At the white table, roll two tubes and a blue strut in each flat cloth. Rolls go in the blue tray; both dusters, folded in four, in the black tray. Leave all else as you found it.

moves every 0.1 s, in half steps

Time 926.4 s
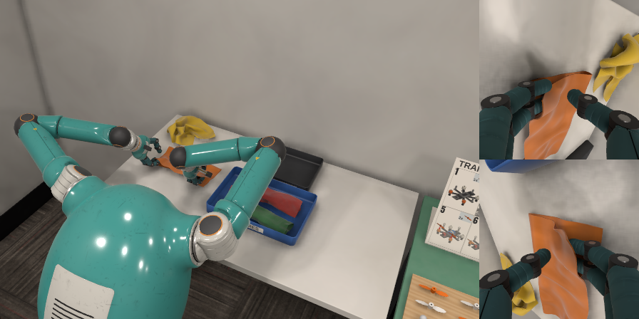C539 R482782570525577558460563434018t500482646i512517647m488517647e537715521 L439783593543575551525437573018t500518646i512484647m488483647e339732565

R500500492 L495500495495500503500
R499500489 L496498493495502503500i500498500
R497498489 L494498492495502503500
R498498487 L492498491493502504500
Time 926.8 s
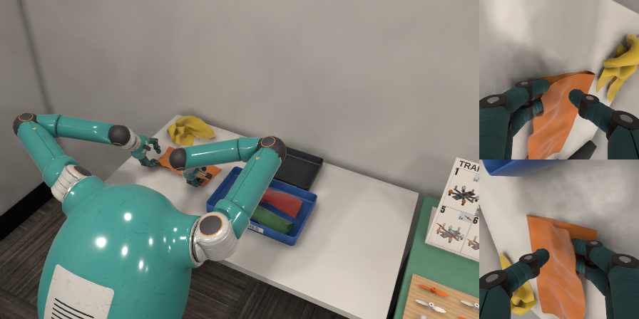C539 R481781568525577558460563434022t500480646i512519647m488519647e537715521 L438782592542577548526440575022t500520646i512481647m488481647e338731564

R496500486t500498500i500502500m500502500 L492498491491502504500t500502500i500498500m500498500
R498500487 L492498491491502504500
R496498486m500502500 L492496491493502504500
R496496486498500501500 L492496491492502506500
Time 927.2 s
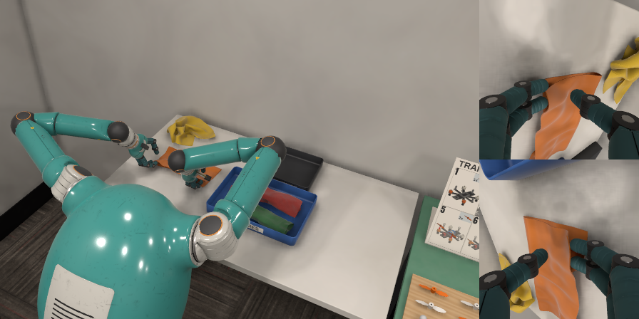C539 R481781565525577558460563434025t500478646i512521647m488520647e537715521 L436782590540581542529445578025t500522646i512479647m488479647e338729563

R496496486493500504500 L492494491490502506500
R497494489493500504500 L493492494491502504500
R497492489493500504500 L493492494491502504500
R497490489493500502500 L493492494491502504500
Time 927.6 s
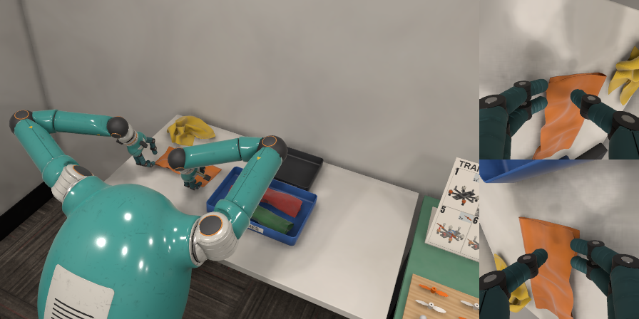C539 R480780562523581555458559431026t500478646i512521647m488521647e538714520 L434781588538585536532452581026t500522646i512479647m488479647e337727563

R496490491493500502500 L496490493493502504500
R496490491493500502500 L495490495493502504500
R496490491495500503500 L495490495493502504500
R498490493495500503500 L495490496493502502500
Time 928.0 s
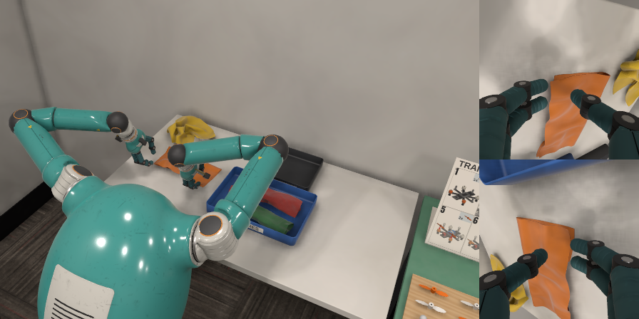C539 R479778560522583551457555428026t500478646i512521647m488521647e538713519 L433779587536588530535457583026t500522646i512479647m488479647e337726563

R497494495495500503500 L497492497495502503500
R499496498
hold
hold
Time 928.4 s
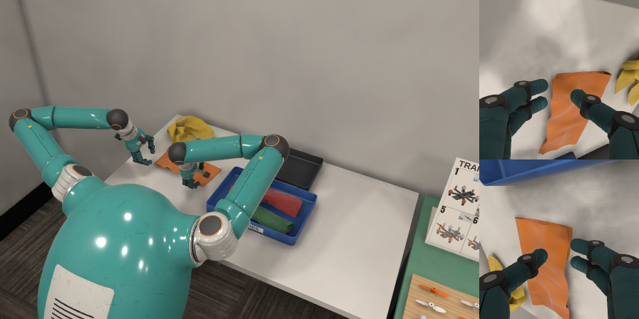C539 R479777560521585549456553427026t500478646i512521647m488521647e539712519 L432778586535589528536460584026t500522646i512479647m488479647e337725563

hold
R498496506499506504500t500497500i500503500m500503500 L498496501498500499500t500502500i500498500m500498500
R497492510496512507500 L493494502496500501500
R496490513493516509500 L490492506495500503500
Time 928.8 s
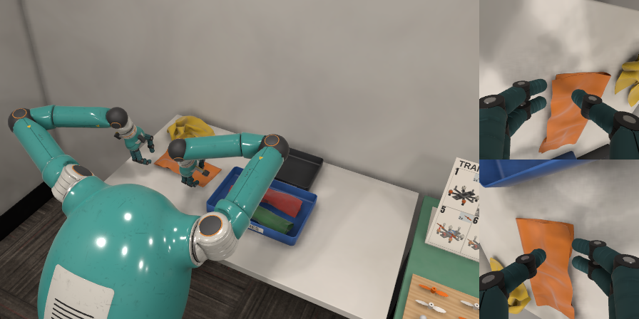C539 R478776561520586546451550429030t500476646i512523647m488523647e538712519 L432777587534590526536461585029t500524646i512478647m488477647e337725562

R496490513493520510500 L490490507497500503500
R496490515494522513500 L490488507497500503500
R495488517494522513500 L490488507495502505500
R495488517492524512500 L488488507493502504500
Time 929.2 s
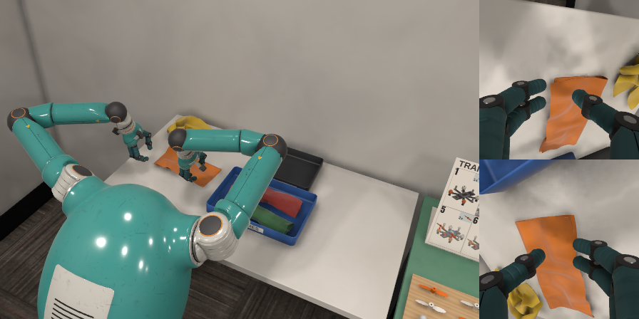C539 R477773564519590539435541436032t500475646i512524647m488524647e537712520 L429774588532592523538465586030t500524646i512477647m488477647e337724562

R493488519492526514500e491494504 L487488509493502504500
R493490519491526516500 L487488511495500505500e497486495
R494490521491528516500 L487486511495500505500e501490498
R494492521491528516500 L487484511495502505500
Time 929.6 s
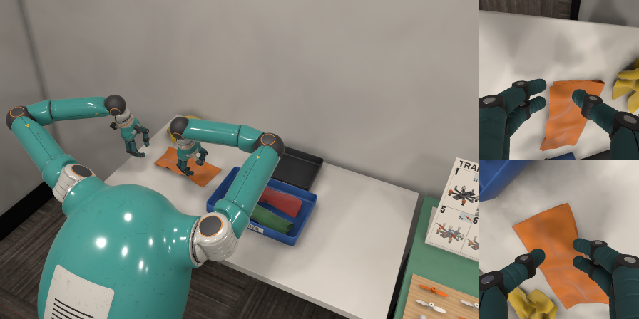C539 R476771568515594529419529449032t500475646i512524647m488524647e535712521 L426771590529594519540470587030t500524646i512477647m488477647e337722561

R492494521491530516500i500501500m500501500 L484488512493502504500
R492496521492532514500 L484488512493502504500
R492498523492532514500 L484486512493502504500
R492500521492534512500 L485486515493502504500
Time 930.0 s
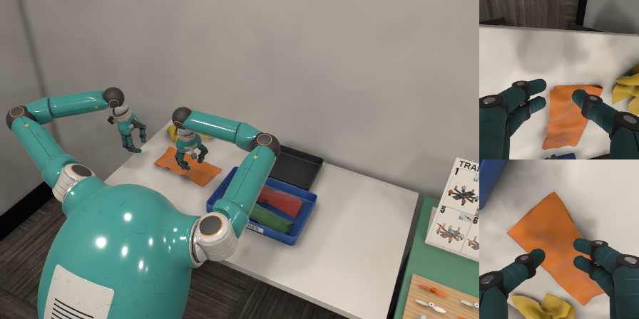C539 R474771573510598520407516468032t500475646i512525647m488525647e532714523 L423769593526596513542476588030t500524646i512477647m488477647e337722561

R492500521495534509500 L485488515493500504500
R490500520496534507500 L484488512493500504500
R490500520495536509500 L484488512495502505500
R490502520495536509500 L485488515495502505500
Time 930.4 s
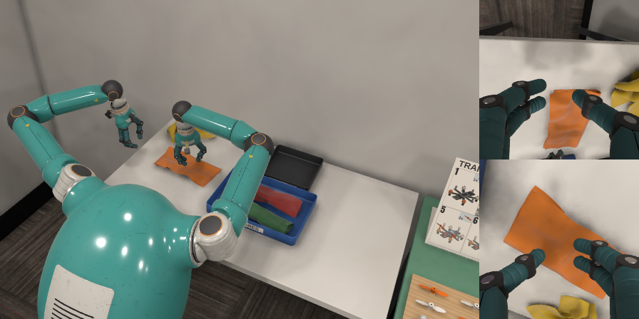C539 R472771577508599513401509493033t500475646i512525647m488525647e528716525 L419766596523597508543482588030t500524646i512477647m488477647e338722562

R490502520493534509500 L487490515493502502500
R491502518494532507500e479498507 L485490515493502502500
R491504518496532507500 L485490515495500503500
R491504518496532507500 L487490515495500503500
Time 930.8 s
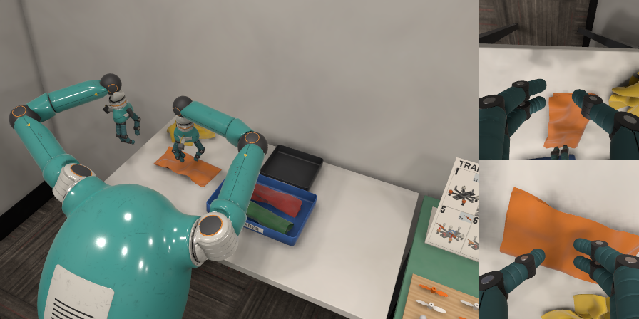C539 R470771581505600507402504517033t500475646i512525647m488525647e523717527 L416764599522598504544487589030t500524646i512477647m488477647e339722563

R491504516495530509500 L487492515495502503500
R494504515496528507500 L490494514495502503500
R492504514496526507500 L490494514495500503500
R492504512496524505500 L490494512495500503500
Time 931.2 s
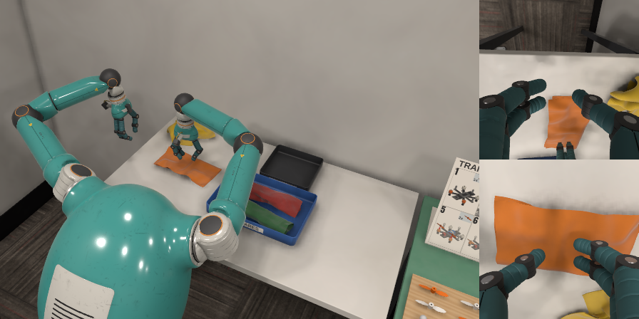C539 R468772584501600503407499537033t500475646i512525647m488525647e520719529 L414762602520598500545491589030t500524646i512477647m488477647e340723564

R494504513496522505500 L490494512495500503500
R493506510496520505500 L493496510
R495506509499518504500 L493496509498502501500
R496502505499510502500 L496498505
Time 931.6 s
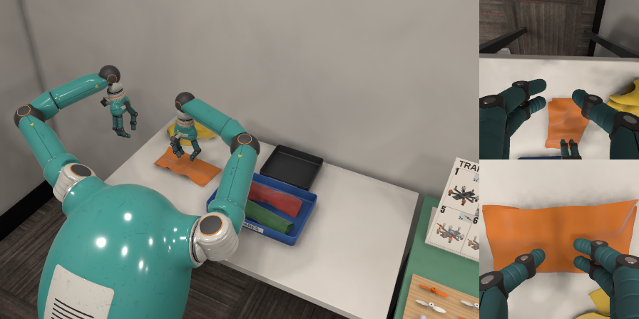C539 R467773586498600501413497550033t500475646i512525647m488525647e518720530 L412761604518598497546494589030t500524646i512477647m488477647e341723565

hold
L499500502
hold
Rt500499500
R500504500
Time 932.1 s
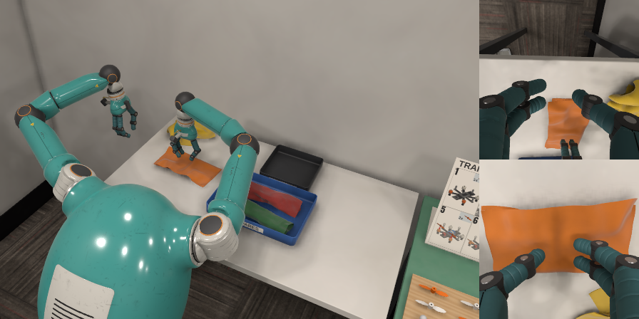C539 R466773586498600501413497550033t500475646i512525647m488525647e517720530 L412761604518598497546494589030t500524646i512477647m488477647e341723566

R502510501
R502514501
R502514501
R502516501
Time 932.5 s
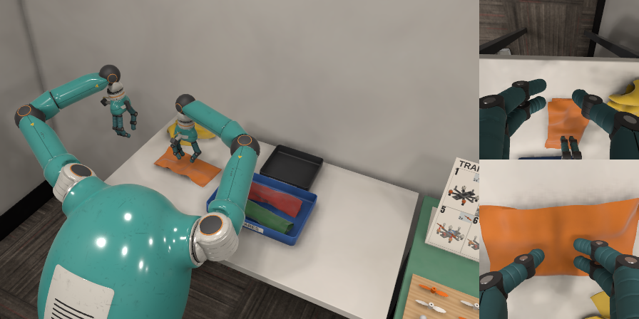C539 R467776586498600501413497550033t500474646i512525647m488525647e518722530 L412761604518598497546494589030t500524646i512477647m488477647e341723566

R502518501
R499518502
R499518502
R502518501
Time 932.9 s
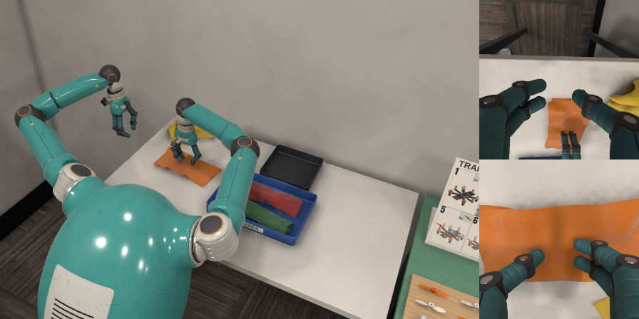C539 R467780586498600501413498550033t500474646i512525647m488525647e518724530 L412761604518598497546494589030t500524646i512477647m488477647e341723566

R502518501e505502497
R501516502
R499514502
R500514500
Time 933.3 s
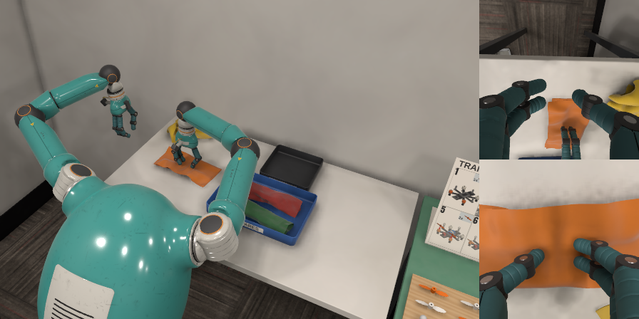C539 R467783587498600501413498550033t500474646i512525647m488525647e518725531 L412761604518598497546494589030t500524646i512477647m488477647e341723566

R502510501
hold
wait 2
R500502500
R500508500
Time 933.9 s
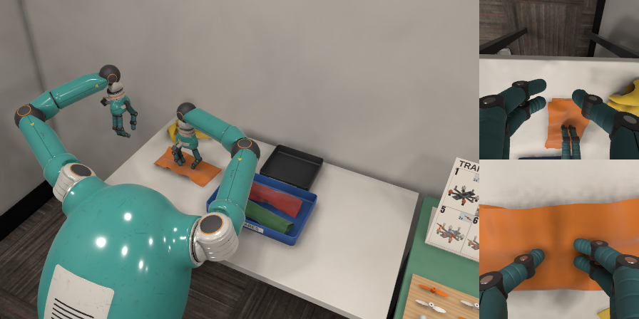C539 R467784587498600501413497550033t500474646i512525647m488525647e518726531 L412761604518598497546494589030t500524646i512477647m488477647e341723566

R500514500
R498516499
R500516500m500501500
R500514500i500501500
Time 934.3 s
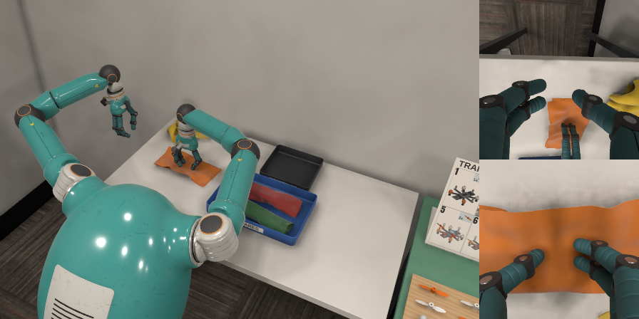C539 R467785587498600501413498550034t500474645i512525647m488525647e518727531 L412761604518598497546494589030t500524646i512477647m488477647e341723566

R500510500t500499500
R500508500m500501500
Ri500501500 L500500500
R500506500
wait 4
Rt500504500i500496500m500496500
R500508500i500495500m500495500
Rt500504500
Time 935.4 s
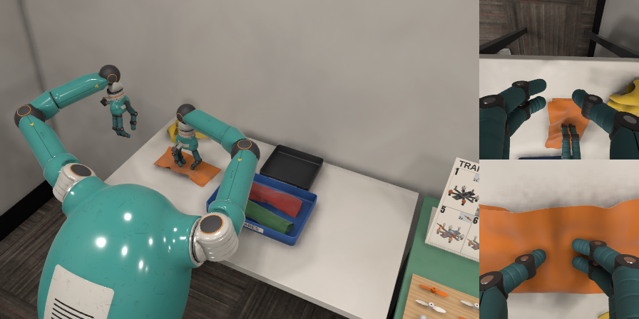C539 R467786587498600501413497550028t500476645i512522646m488522646e518727531 L412761604518598497546494589030t500524646i512477647m488477647e341723566

Rt500504500i500495500m500495500
R500506500t500504500i500495500m500495500
Rt500504500
Rt500504500i500495500m500495500
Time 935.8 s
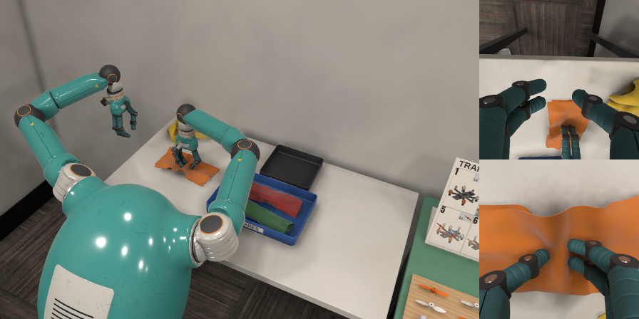C539 R467786587498600501413497550019t500481645i512517646m488517646e518727531 L412761604518598497546494589030t500524646i512477647m488477647e341723566

Rt500504500i500495500m500496500
Rt500504500m500496500
R502508499t500504500i500495500m500496500
R502508499500500500500t500504500i500495500m500496500
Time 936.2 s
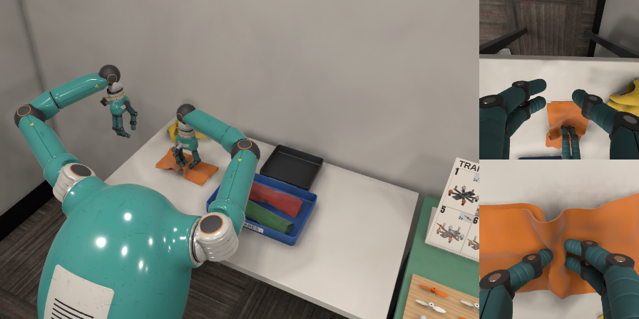C539 R467786587498600501413497550013t500484645i512514646m488513646e518727531 L412761604518598497546494589030t500524646i512477647m488477647e341723566

Rt500504500i500495500m500495500
R500508500t500499500i500495500m500495500
R500508500i500497500m500494500
Ri500499500m500494500
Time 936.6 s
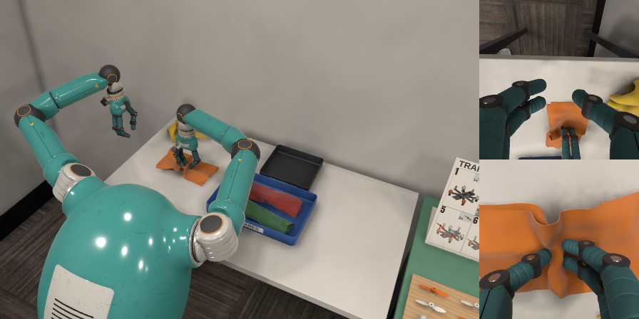C539 R467785587497600502413497550011t500482646i512511647m488510647e518727531 L412761604518598497546494589030t500524646i512477647m488477647e341723566

Rm500494500
R502506499i500498499m500498499
Rt500512496i500490496m500491496
R502508501t500521491i500483493m500485492
